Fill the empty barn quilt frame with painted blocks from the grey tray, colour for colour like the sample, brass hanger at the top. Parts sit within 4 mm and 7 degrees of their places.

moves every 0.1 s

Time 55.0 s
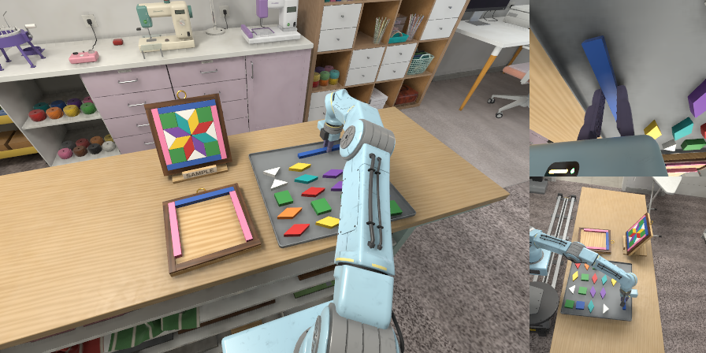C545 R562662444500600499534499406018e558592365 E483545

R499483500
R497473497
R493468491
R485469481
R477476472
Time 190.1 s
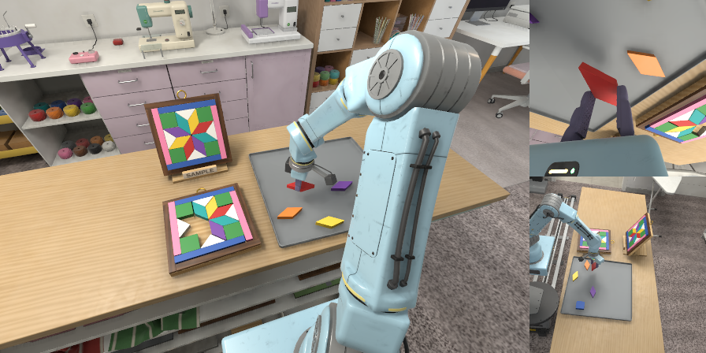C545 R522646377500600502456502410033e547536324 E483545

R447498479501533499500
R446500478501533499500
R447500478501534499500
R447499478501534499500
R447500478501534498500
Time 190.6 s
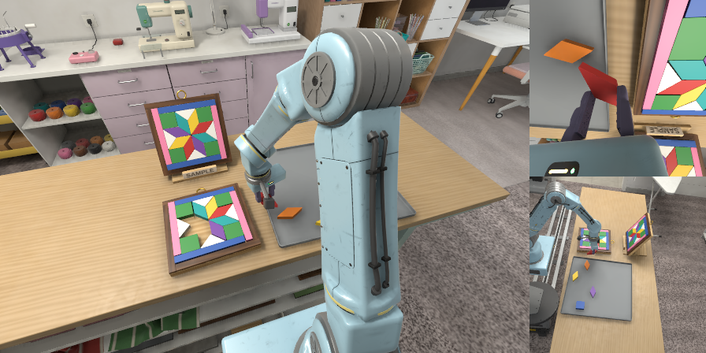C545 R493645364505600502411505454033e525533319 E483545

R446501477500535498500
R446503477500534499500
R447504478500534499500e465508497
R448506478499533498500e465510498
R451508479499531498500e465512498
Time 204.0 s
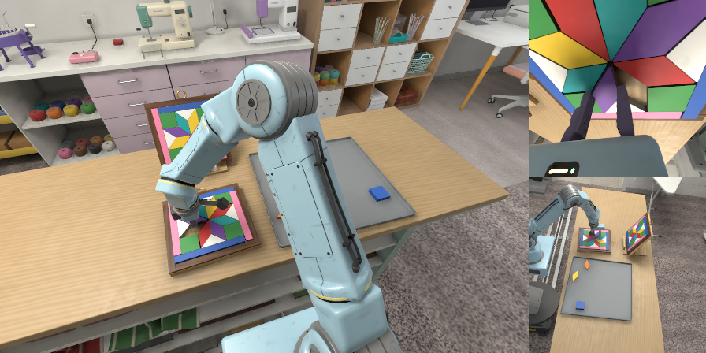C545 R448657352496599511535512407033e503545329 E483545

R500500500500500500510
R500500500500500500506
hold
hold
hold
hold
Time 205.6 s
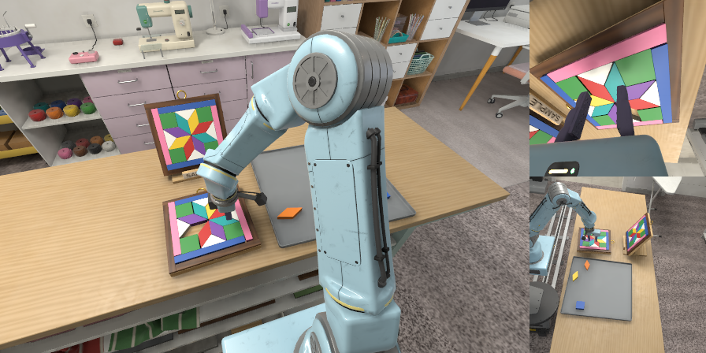C545 R478648352499600509516509402039e523534320 E483545

R562501500497512500500
R562501501497512499500
R561500500498512499500
R561501500498512500500
R561503500497512500500
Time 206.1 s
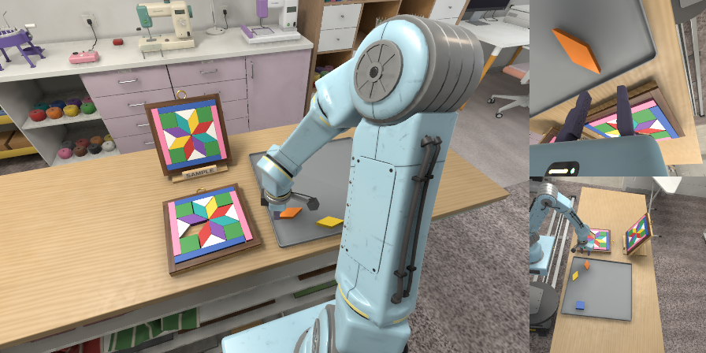C545 R511648352500600504493504400039e540530314 E483545

R560506501497511500500
R559509501498511500500
R556511500498511500500
R545511500498509500500
R534510501499507500500
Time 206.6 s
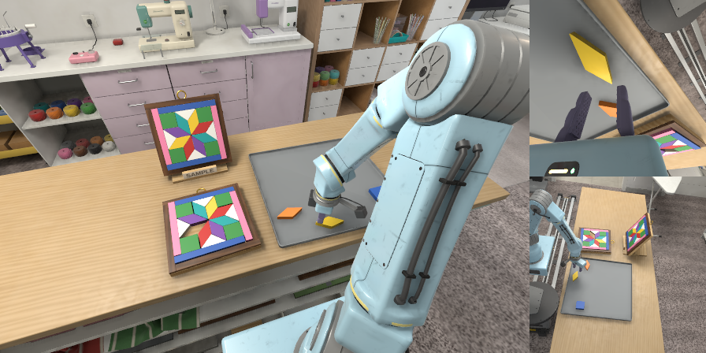C545 R541653353500600500473499404039e554531313 E483545

R520508501499504500500
R509505500
hold
R500501500
hold
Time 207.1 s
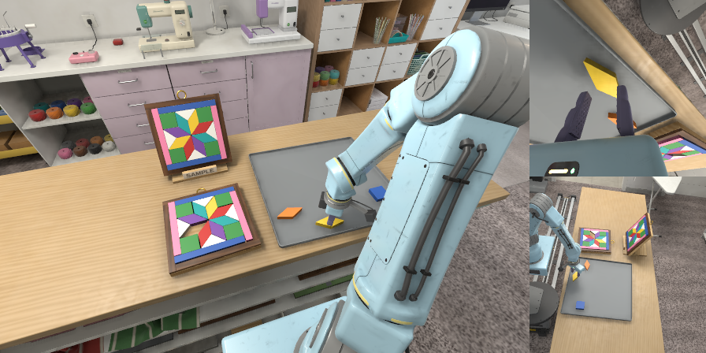C545 R547656353499600499469499405039e558533315 E483545

hold
hold
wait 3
R499505500
R498510500
R499511500
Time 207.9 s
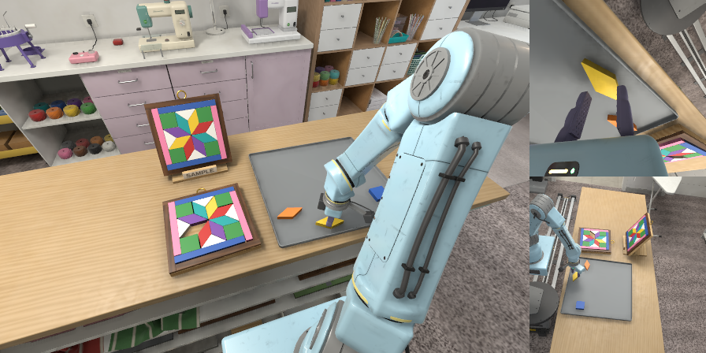C545 R546658353499600499470499405039e557534317 E483545

R500509500501500500500
R500506500
R500503500
R500501500
hold
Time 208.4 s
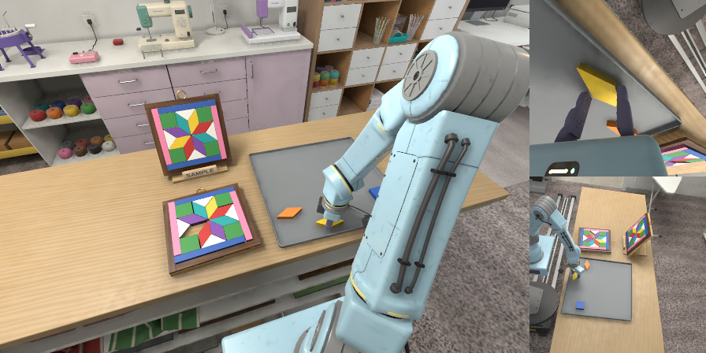C545 R546661353499600500470499405039e557535320 E483545

hold
R500500500500500500488
hold
hold
hold
hold
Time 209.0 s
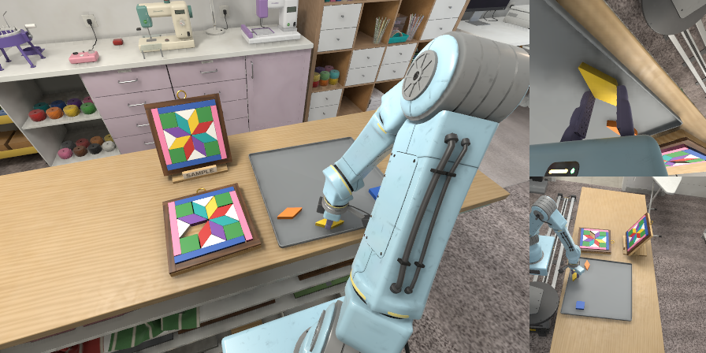C545 R546661353499600500470499405033e557535320 E483545

hold
R500500500500500500490
hold
hold
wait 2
R500492500
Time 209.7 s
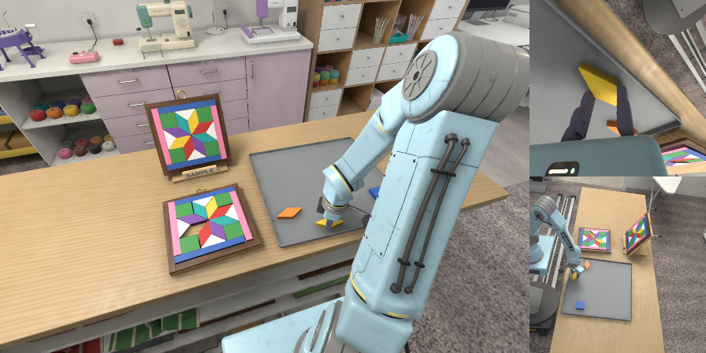C545 R546661353499600500470499405033e557535320 E483545

R499483500e505493483
R496477499
R490475499499498500500
R476477497499495500500
R463481496500492500500
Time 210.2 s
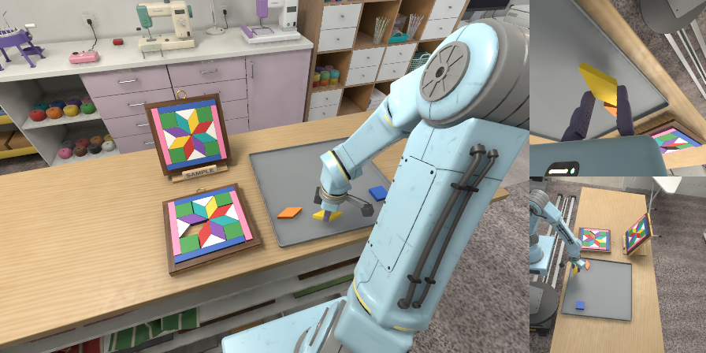C545 R541649353500600499473499404033e555530309 E483545

R451488495500490500500
R443495495500489500500
R440499495500488500500
R440500494500488501500
R441500494500488501500
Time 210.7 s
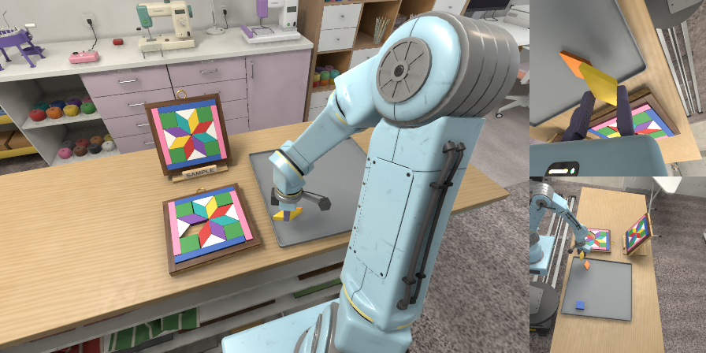C545 R514646350500600499492499400033e542529311 E483545

R440499494500488500500
R439500494500488500500
R440501495500489500500
R440502495500488500500
R441504494500488501500
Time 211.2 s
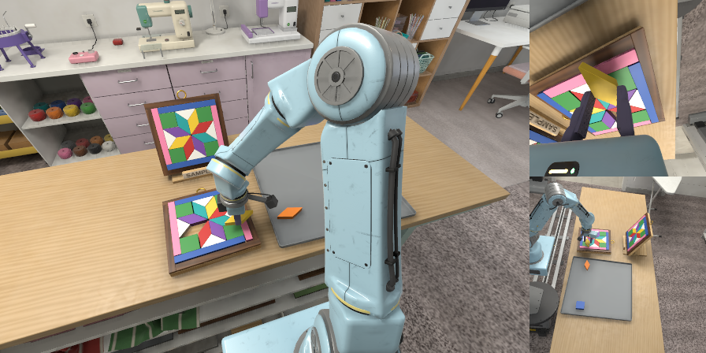C545 R478646346501600499517499401033e526533320 E483545

R442506494500489501500
R446508495500489500500
R455508496500491500500
R467507497500494501500
R481506498500496501500e489510508
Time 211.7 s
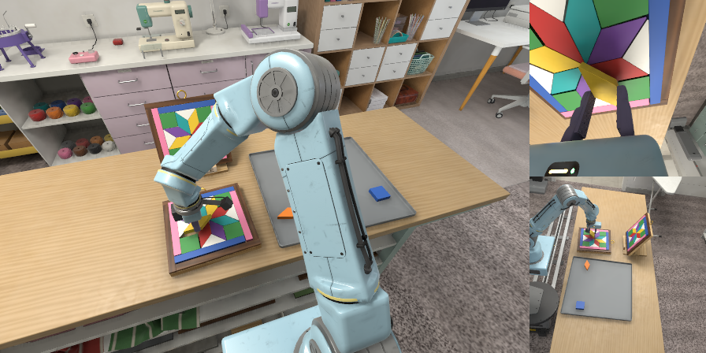C545 R452650343501600499534499406033e509542328 E483545

R492504499e495506505
R498502500e498502502
hold
hold
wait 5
R500502500
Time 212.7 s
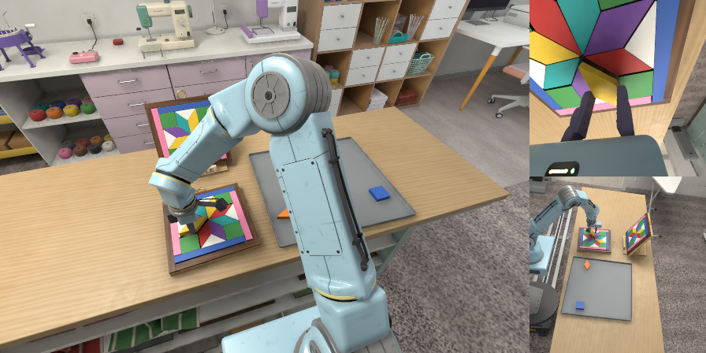C545 R450651343500600499536499407033e508544329 E483545

R500504500
R500506500
R500506500
R500506500
R500506500
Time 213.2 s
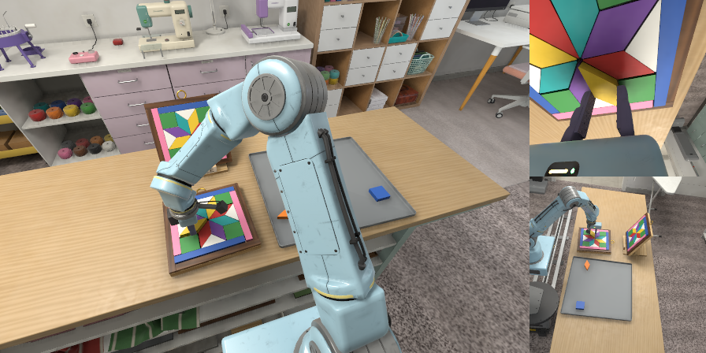C545 R450654343500600499536499407033e507545330 E483545

R500505500
R500503500
hold
hold
R500500500500500500510
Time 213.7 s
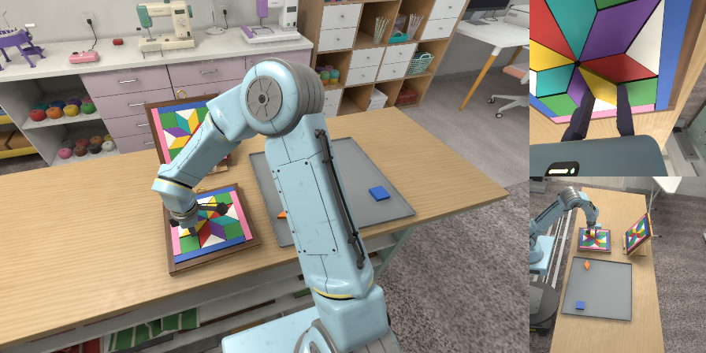C545 R450656343500600499536499407033e506546331 E483545

R500500500500500500506
hold
hold
hold
hold
R500493499
